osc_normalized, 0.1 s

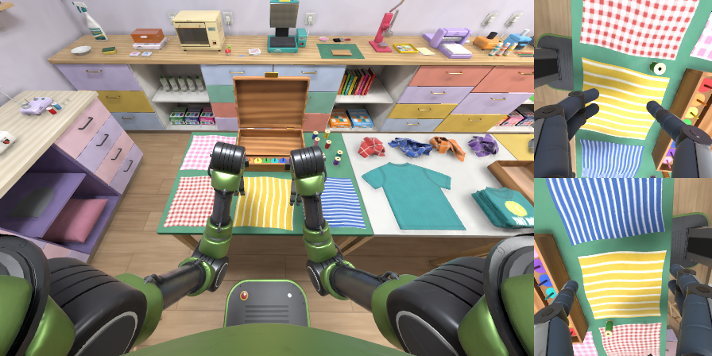R 476 -105 950, 0 0 -100, -100 5 0, 126, tips 0 -73 146, 12 71 147, -12 71 147. L 487 101 952, 0 0 -100, 100 6 0, 65, tips 0 42 146, 12 -41 147, -12 -41 147. Base. Head 0 55. Camera 105 0 1533, 57 0 -82, 0 -100 0

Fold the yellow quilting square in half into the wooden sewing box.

[0.000, 0.000, -0.028, 0.000, 0.000, 0.000, -0.68, 0.000, 0.011, -0.002, 0.000, -0.013, -0.002, 0.000, -0.013, -0.002, 0.000, 0.000, -0.028, 0.000, 0.000, 0.000, -0.05, 0.000, 0.000, 0.000, 0.000, 0.000, 0.000, 0.000, 0.000, 0.000, 0.000, 0.000, 0.000, 0.000, 0.000]
